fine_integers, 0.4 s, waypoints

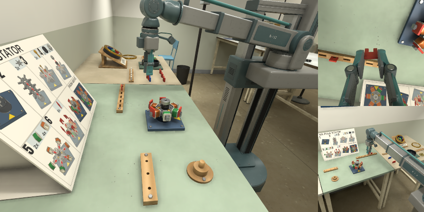R 187 -730 996, 0 0 -100, 97 26 0, 23. Camera 885 -799 1204, -87 16 -47, 14 99 7
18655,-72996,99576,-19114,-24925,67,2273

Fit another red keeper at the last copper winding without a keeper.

29483,-64628,97772,-16448,-26731,-48,0
